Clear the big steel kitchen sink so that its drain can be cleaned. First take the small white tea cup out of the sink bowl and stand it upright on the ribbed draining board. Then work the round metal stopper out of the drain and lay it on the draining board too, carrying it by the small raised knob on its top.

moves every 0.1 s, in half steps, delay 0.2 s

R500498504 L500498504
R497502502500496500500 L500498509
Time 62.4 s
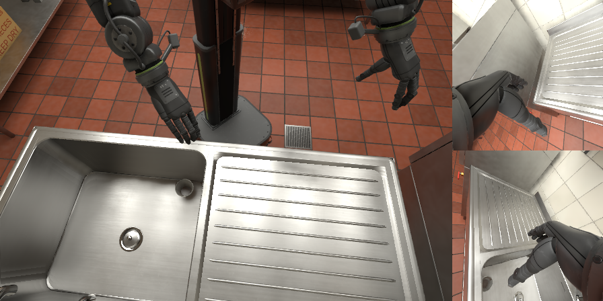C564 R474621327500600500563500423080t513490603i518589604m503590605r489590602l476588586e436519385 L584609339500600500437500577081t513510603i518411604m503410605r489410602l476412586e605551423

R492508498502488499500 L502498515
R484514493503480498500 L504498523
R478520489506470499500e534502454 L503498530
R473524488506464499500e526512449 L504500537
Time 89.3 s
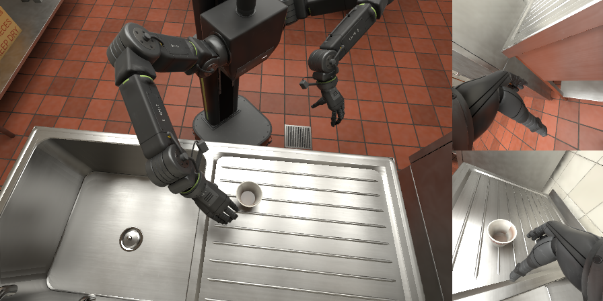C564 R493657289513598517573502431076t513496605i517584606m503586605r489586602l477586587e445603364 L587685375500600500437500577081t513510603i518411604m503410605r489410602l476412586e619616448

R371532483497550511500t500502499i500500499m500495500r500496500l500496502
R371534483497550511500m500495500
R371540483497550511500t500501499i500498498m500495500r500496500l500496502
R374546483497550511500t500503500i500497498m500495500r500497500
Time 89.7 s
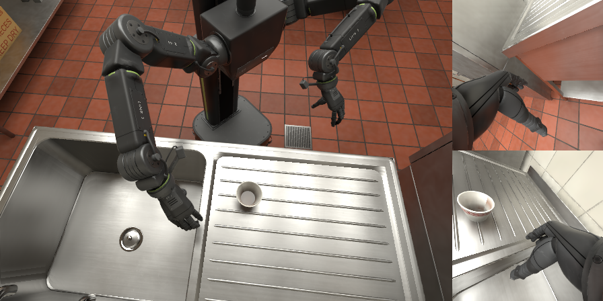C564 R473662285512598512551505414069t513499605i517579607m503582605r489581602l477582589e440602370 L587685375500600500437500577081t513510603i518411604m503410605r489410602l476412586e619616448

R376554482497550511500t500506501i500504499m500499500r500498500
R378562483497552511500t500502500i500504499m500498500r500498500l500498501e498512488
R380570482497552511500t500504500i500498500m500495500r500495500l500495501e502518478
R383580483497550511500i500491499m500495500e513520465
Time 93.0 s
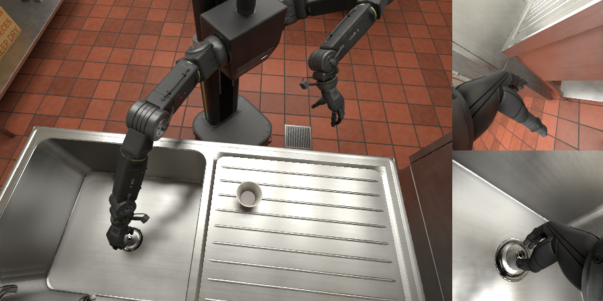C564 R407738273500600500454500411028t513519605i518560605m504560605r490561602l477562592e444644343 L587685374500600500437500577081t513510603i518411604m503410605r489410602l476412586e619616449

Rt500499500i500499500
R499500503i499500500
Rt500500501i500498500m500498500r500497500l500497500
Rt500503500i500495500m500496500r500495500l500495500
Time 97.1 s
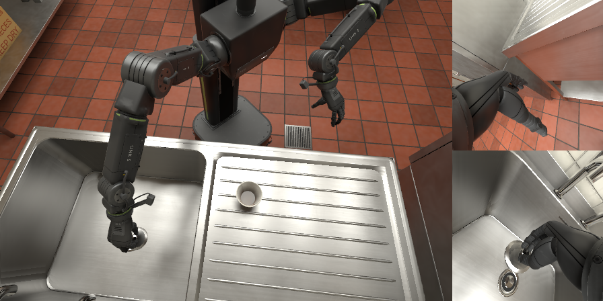C564 R432690269499600500493500400013t513527604i518551605m503554605r490548602l476549592e453610354 L587685375500600500437500577081t513510603i518411604m503410605r489410602l476412586e619616448

R615402484499460498500t503516495m500494497e525478511
R619408484499462498500e518486508
R624418484500464500500e516494500
R627428482502468499500e523500492
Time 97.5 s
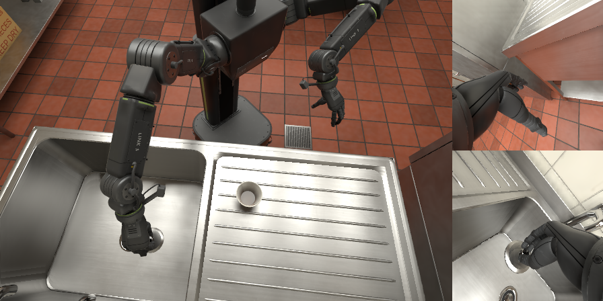C564 R449674266499600500517500401013t513527604i518551605m503553605r490548602l476549592e458603357 L587685374500600500437500577081t513510603i518411604m503410605r489410602l476412586e619616448

R633440480502472499500e530508483
R638452480499476498500e537514477
R642466480499482498500e547518474
R644478479499486498500e551526469
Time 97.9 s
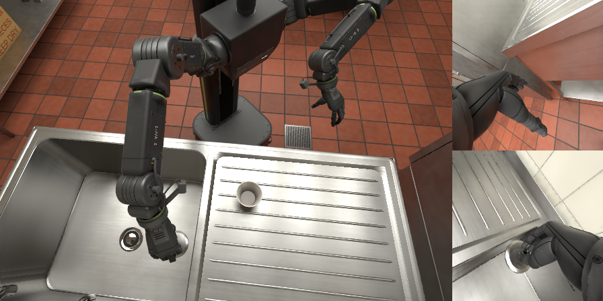C564 R469662263499600501535501406011t514528604i519550605m503553605r490548602l476549592e461603357 L587685375500600500437500577081t513510603i518411604m503410605r489410602l476412586e619616448

R644488479499490498500e550534463
R640496479499490498500e549542461
R624512481499492498500e545548461
R601530485499494498500e540548464
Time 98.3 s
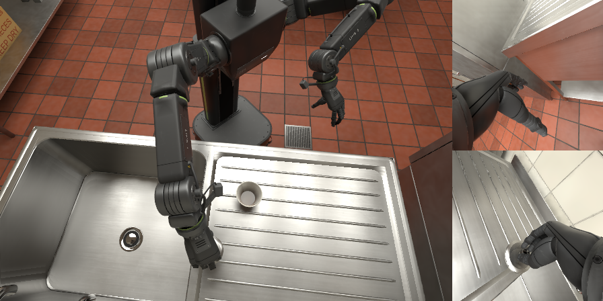C564 R492657259499600501543501410011t514528604i519550605m503553604r490548602l476549592e469606353 L587685375500600500437500577081t513510603i518411604m503410605r489410602l476412586e619616448

R569548491t500515495i498491497m501494498e524540473
R537556496e511528482
R514552501e502518487
R504542503t500513495i499492497
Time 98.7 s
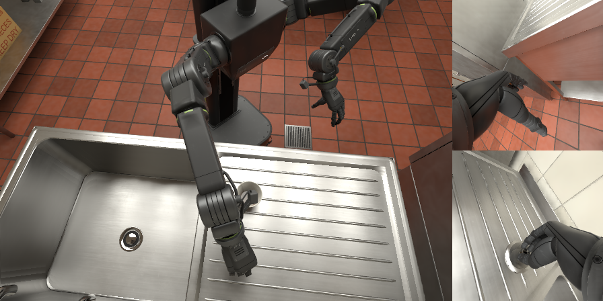C564 R510661256499600501547501412011t514528604i518551605m503553605r490548602l476549592e476612347 L587685374500600500437500577081t513510603i518411604m503410605r489410602l476412586e619616448

R500532504t500510497i500493498m501494498
R500524504
R500514504
Rm500495498
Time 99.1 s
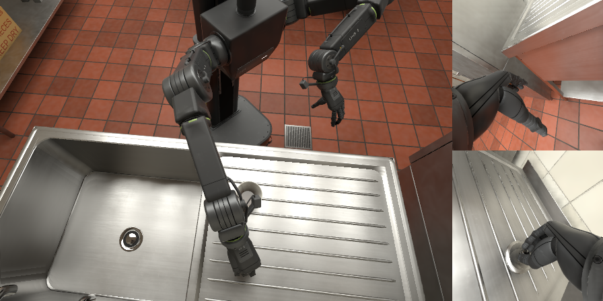C564 R512669256500600500547500412012t513527604i517551605m503553605r490548602l476549592e476614346 L587685375500600500437500577081t513510603i518411604m503410605r489410602l476412586e619616448

R499500503
hold
hold
Rt500509497i499496498m500496498
Rt500503499i500498499m500499499
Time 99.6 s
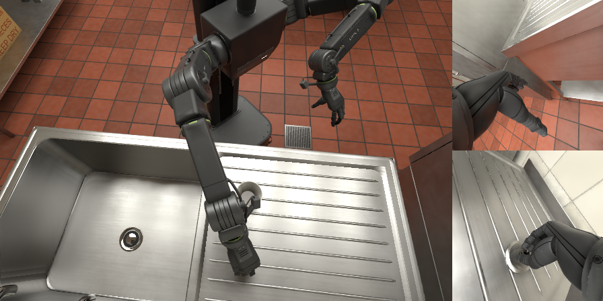C564 R512671256500600500547500412012t513527604i518550605m503553605r490548602l476549592e475615345 L587685375500600500437500577081t513510603i518411604m503410605r489410602l476412586e619616448

Rt500499500i500501500m500501500r500501500l500501500
Rt500499500i500501500m500501500r500502500l500502500
Rt500498500i500502500m500502500r500503500l500503500
Rt500498500i500503500m500503500r500503500l500503500
Rt500495500i500506500m500505500r500507500l500507500
Ri500506500r500509500l500508500
Ri500504500m500501500l500507500
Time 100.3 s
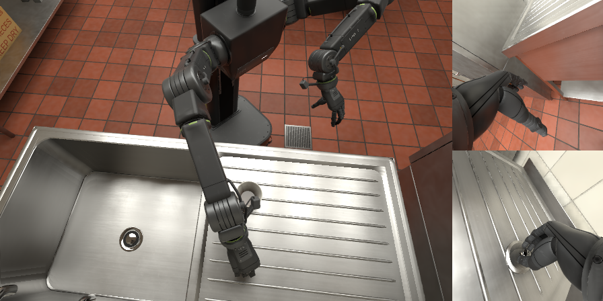C564 R512671256500600500547500412019t513524604i518554605m503556605r490551602l476552592e475615345 L587685374500600500437500577081t513510603i518411604m503410605r489410602l476412586e619616448

hold
R500496504t499498500i500502500m500502500r500503500l501504500
R500482504t499496500i500504500m500504500r500504500l501505500
R500466504t500497500i500503500m500503500r500502500l500503500
R498442505t500494500i500506500m500506500r500506500l500506500
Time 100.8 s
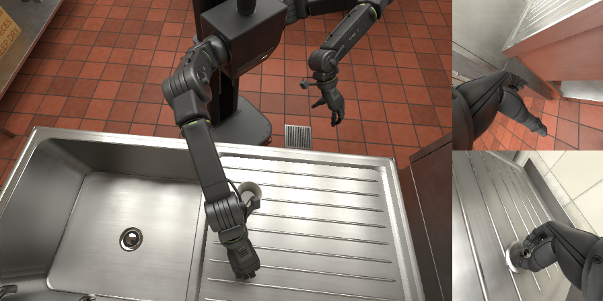C564 R512671256500600500547500412026t513520604i518559605m503559605r489560602l476561592e475615345 L587685374500600500437500577081t513510603i518411604m503410605r489410602l476412586e619616448

R495422507t500497500i500502500m500502500r500502500l500502500
R486406512t500493500i500507500m500507500r500507500l501505500
R478396519t500498500i500502500m500502500r500502500l500502500
R476402523t500493500i500507500m500507500r500507500l500507500
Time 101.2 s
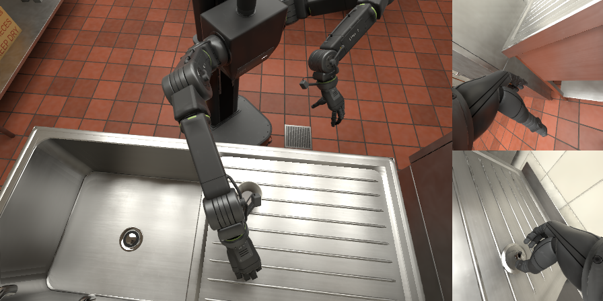C564 R511664256500600500547500412037t513514605i518564605m503565605r489565602l477567592e476613347 L587685374500600500437500577081t513510603i518411604m503410605r489410602l476412586e619616448

R476410523t500498500i500502500m500502500r500502500l500503500
R480428518t500493500i500507500m500507500r500507500l500506499e491490509
R485444515t500494500i500506500r500506500l500504499
R490464510
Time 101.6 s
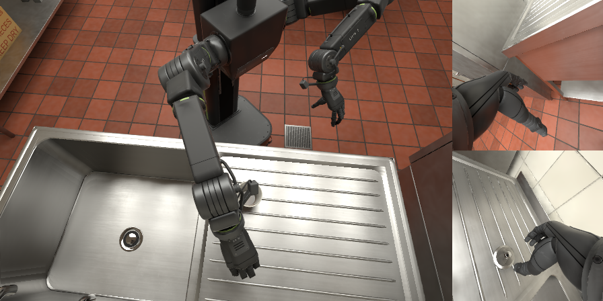C564 R508648259500600500547500412048t512509605i518570605m503570605r489570602l477573592e474608350 L587685375500600500437500577081t513510603i518411604m503410605r489410602l476412586e619616448

Rl500502500
hold
hold
hold
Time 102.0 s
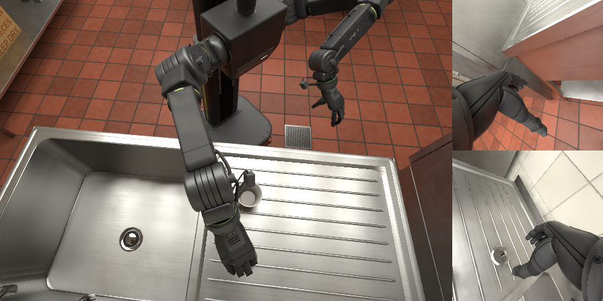C564 R506641260500600500547500412059t512504605i518576605m503575605r489576602l477577591e473607351 L587685374500600500437500577081t513510603i518411604m503410605r489410602l476412586e619616448

hold
hold
hold
hold
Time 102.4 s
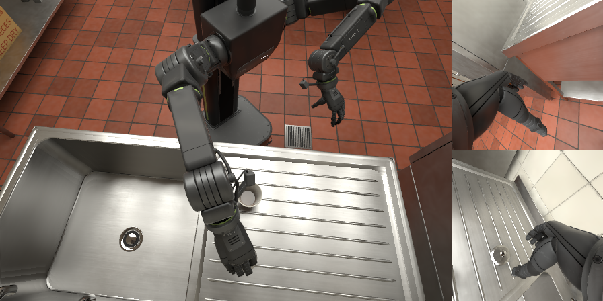C564 R506641260500600500547500412059t512503605i518576605m503575605r489576602l477576591e473607351 L587685374500600500437500577081t513510603i518411604m503410605r489410602l476412586e619616448

hold
hold
hold
hold
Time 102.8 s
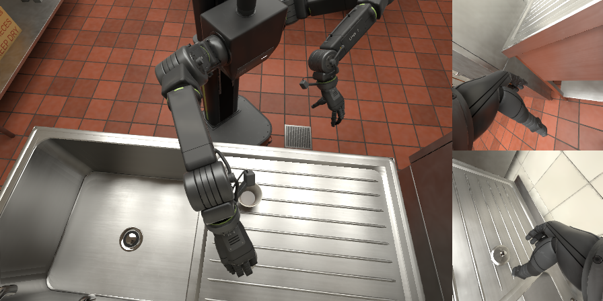C564 R506641260500600500547500412059t512503605i518576605m503575605r489576602l477576591e473607351 L587685374500600500437500577081t513510603i518411604m503410605r489410602l476412586e619616448

done
